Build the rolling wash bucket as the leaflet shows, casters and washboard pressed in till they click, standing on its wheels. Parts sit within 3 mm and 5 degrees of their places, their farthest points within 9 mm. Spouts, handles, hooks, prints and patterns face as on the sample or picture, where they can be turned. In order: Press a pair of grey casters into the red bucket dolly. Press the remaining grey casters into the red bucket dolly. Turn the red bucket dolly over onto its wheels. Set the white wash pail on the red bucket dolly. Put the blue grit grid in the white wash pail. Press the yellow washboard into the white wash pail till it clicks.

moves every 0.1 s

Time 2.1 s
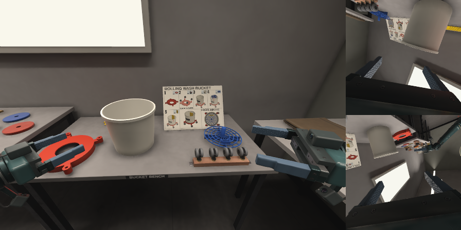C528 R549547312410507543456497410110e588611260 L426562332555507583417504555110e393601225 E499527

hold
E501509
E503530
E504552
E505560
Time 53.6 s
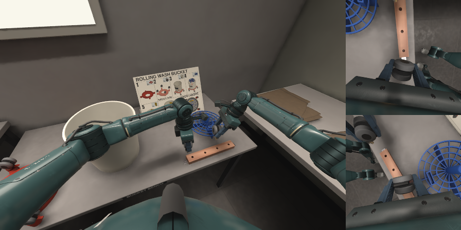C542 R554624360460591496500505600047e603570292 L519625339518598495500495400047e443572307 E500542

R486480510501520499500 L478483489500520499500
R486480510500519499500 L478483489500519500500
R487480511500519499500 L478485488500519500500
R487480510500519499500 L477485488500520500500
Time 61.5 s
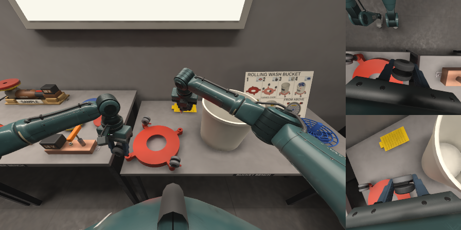C542 R517605383509591541597500478047e568562310 L449617326497598482402501522047e392561289 E500542

R500545499 L501513531501499501500
R500532499 L501509522
R501521500 L501506515
R500510500500499500500
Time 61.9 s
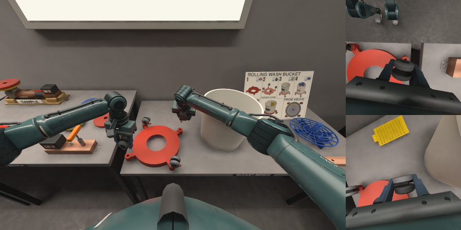C542 R518620383509591541598500478047e567569308 L450621336496598483402500521047e397562294 E500542

hold
hold
hold
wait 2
R499499500 L499500501
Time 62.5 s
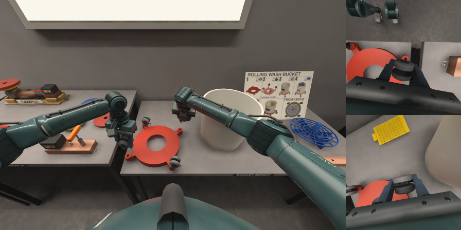C542 R517621383509591541598500479047e567569308 L450621337496598483402500521047e398562294 E500542

hold
hold
L500499500
hold
R500501500 L500500500
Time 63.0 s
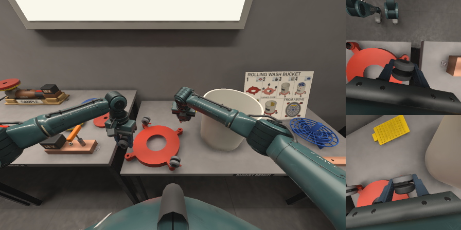C542 R517621383509591541598500479047e567569308 L449621337496598483402500521047e398562294 E500542

R500506500 L500506500
R499512501 L500513500499501500500
R499520502501500499500 L500521500
R498526503 L500526500500501499500
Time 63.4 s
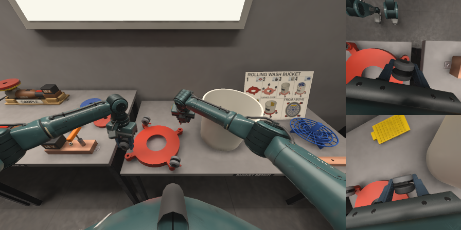C542 R517625383509590542598500479047e565571307 L449626337496598482402500522047e399564294 E500542

R499526502 L500527499
R499521501500500499500 L500523500
R500516500 L500517500
R500512501 L500512500
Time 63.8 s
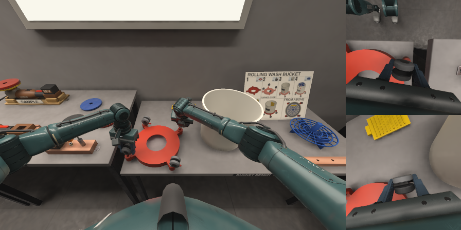C542 R516635384511590542598498479047e561574306 L449635337497598482402501522047e400568293 E500542

R500510500 L500511500
R500511500e497500499 L500511500
R500513500 L500512500
R500513500 L500512500
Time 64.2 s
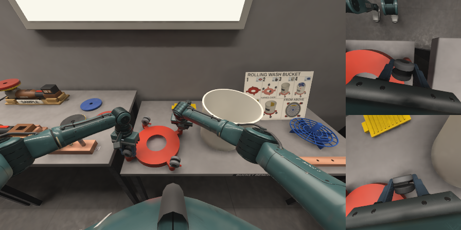C542 R516639384511590542598498479047e559575305 L449640337497598482402501522047e401570293 E500542

R500513500 L500511500
R500511500 L500509500
R500516500 L500513499
R501519500 L500516499
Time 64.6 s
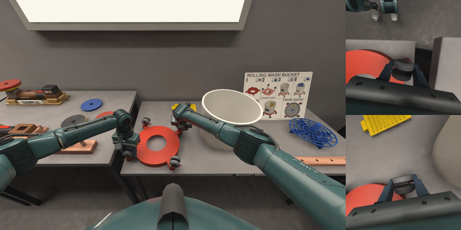C542 R516641385511590542598498479047e557575306 L449642338496598483402500522047e402571294 E500542

R501521500 L500517499
R501523500 L500519499
hold
hold
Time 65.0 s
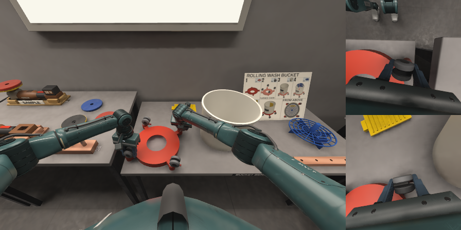C542 R516642386511590543598498479047e556576307 L449642339496598483402500522047e402571295 E500542

R501520499 L500516499
R501516499 L500512499
R500509499 L500506500
R500502499 L500501500e498496501
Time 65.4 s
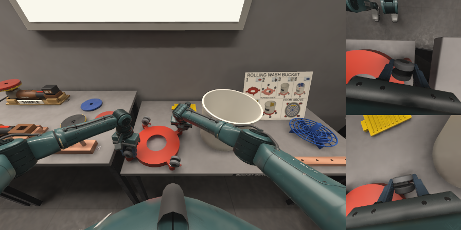C542 R516641385511590543598498479047e558575306 L449642338496598483402500522047e402571294 E500542

R500497499 L500497500
R500494500 L500494500
R500493500
L500495500
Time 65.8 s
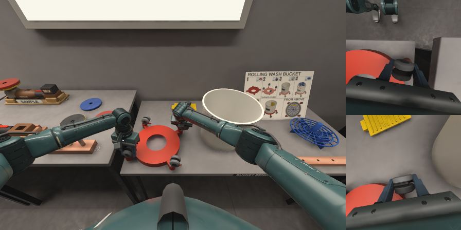C542 R517640384511590542598498479047e559575305 L450640337497598482402501522047e401569293 E500542

hold
R500498500
hold
R500499500 L500500500
R500501500 L500501500
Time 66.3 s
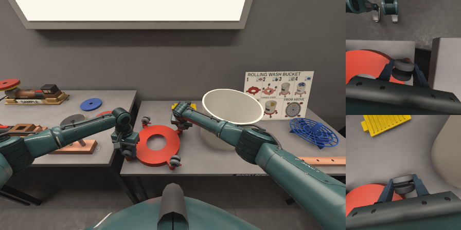C542 R516640384511590542598498479047e559575305 L449640337497598482402501522047e401569293 E500542

R500502500 L500503499
R500503499500501501522 L500503499500501501522
L500502499
R500501499 L500501500
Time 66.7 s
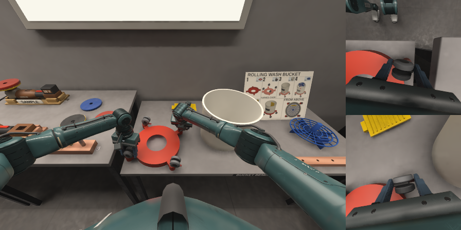C542 R516640384511590542598498478059e559575305 L450641337496598482403500523061e401570293 E500542

L500502500500500500500
L500501500
hold
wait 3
R500500500
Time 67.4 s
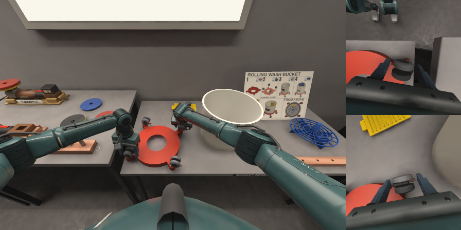C542 R517641384511590542598499478069e559575305 L450641337496598482403500523069e401570293 E500542

R500497499 L500496501
R499494497 L500490502
R498489495 L501480504
R498485493 L501472505
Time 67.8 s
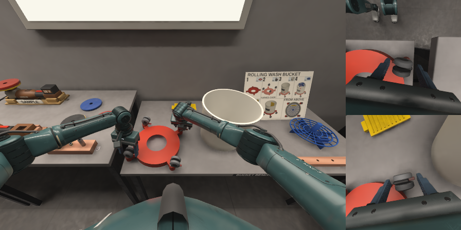C542 R516638383510590542598499478069e560575305 L450637338496598482403500523069e401568294 E500542

R499481491 L502466506500499498500
R498478489e513493503 L502464505500499497500
R497477489 L502466503501498494500
R496479488 L502471501501496490500
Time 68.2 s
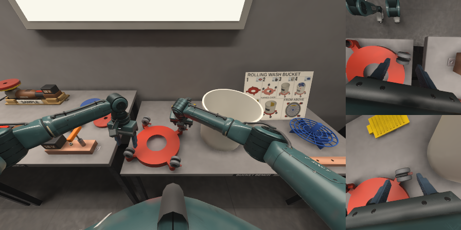C542 R515631379510590542598499478069e566573306 L450625340499599483402503522069e398563294 E500542

R495484486 L502477498501495486500
R493488483500501500526 L502480497501494484500
R490496480500502500500 L503481496502494483500
R488502478499503500500 L503481496502494482500
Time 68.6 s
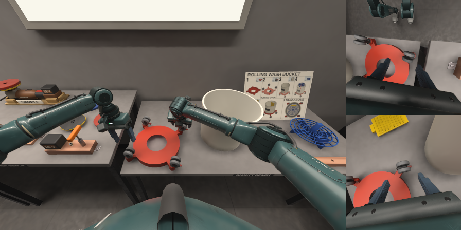C542 R512625372511590542597499477081e568573305 L451614339523596486404525514069e391562288 E500542

R486507475499503500500 L503481496501494482500
R486508474500503500500 L502481496501494482500
R485509474500504500500 L502481496501494482500
R485509474499504500500e493508496 L502480496502494482500
